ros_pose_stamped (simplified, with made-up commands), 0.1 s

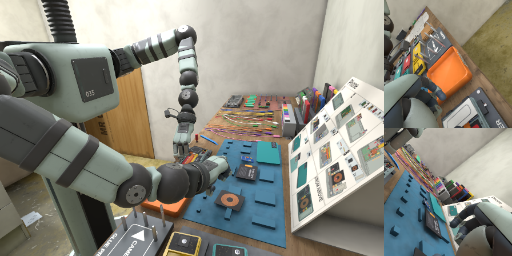R 545 -96 58, 22 45 -87, 37 79 50, 28, tips 13 11 91, 13 68 92, 6 37 62, -8 34 55. L 399 6 50, 0 -1 -100, -8 100 -1, 28, tips 13 -11 90, 13 -67 92, 5 -37 62, -9 -34 56. Base. Camera 614 -508 381, -29 88 -38, 95 29 -6
right_pose: {position: {x: 0.5449, y: -0.0955, z: 0.0578}, orientation: {x: 0.212, y: 0.943, z: 0.250, w: 0.061}}
right_gripper: {position: 0.0284}
right_thumb: {thumb_x: 0.0132, thumb_y: 0.0112, thumb_z: 0.0910}
right_index: {index_x: 0.0132, index_y: 0.0677, index_z: 0.0916}
right_middle: {middle_x: 0.0055, middle_y: 0.0367, middle_z: 0.0620}
right_ring: {ring_x: -0.0081, ring_y: 0.0337, ring_z: 0.0550}
left_pose: {position: {x: 0.3993, y: 0.0060, z: 0.0502}, orientation: {x: 0.041, y: -0.999, z: 0.007, w: 0.002}}
left_gripper: {position: 0.0284}
left_thumb: {thumb_x: 0.0129, thumb_y: -0.0111, thumb_z: 0.0904}
left_index: {index_x: 0.0129, index_y: -0.0674, index_z: 0.0917}
left_middle: {middle_x: 0.0054, middle_y: -0.0367, middle_z: 0.0624}
left_ring: {ring_x: -0.0087, ring_y: -0.0339, ring_z: 0.0558}
base: {forward: 0.0000, left: 0.0000, turn_left: 0.000}

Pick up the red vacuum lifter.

right_pose: {position: {x: 0.5448, y: -0.0955, z: 0.0579}, orientation: {x: 0.212, y: 0.943, z: 0.250, w: 0.061}}
right_gripper: {position: 0.0289}
right_thumb: {thumb_x: 0.0133, thumb_y: 0.0111, thumb_z: 0.0910}
right_index: {index_x: 0.0132, index_y: 0.0678, index_z: 0.0916}
right_middle: {middle_x: 0.0056, middle_y: 0.0368, middle_z: 0.0622}
right_ring: {ring_x: -0.0081, ring_y: 0.0337, ring_z: 0.0551}
left_pose: {position: {x: 0.3992, y: 0.0061, z: 0.0501}, orientation: {x: 0.041, y: -0.999, z: 0.007, w: 0.002}}
left_gripper: {position: 0.0302}
left_thumb: {thumb_x: 0.0139, thumb_y: -0.0100, thumb_z: 0.0934}
left_index: {index_x: 0.0129, index_y: -0.0704, index_z: 0.0957}
left_middle: {middle_x: 0.0054, middle_y: -0.0367, middle_z: 0.0664}
left_ring: {ring_x: -0.0087, ring_y: -0.0339, ring_z: 0.0559}
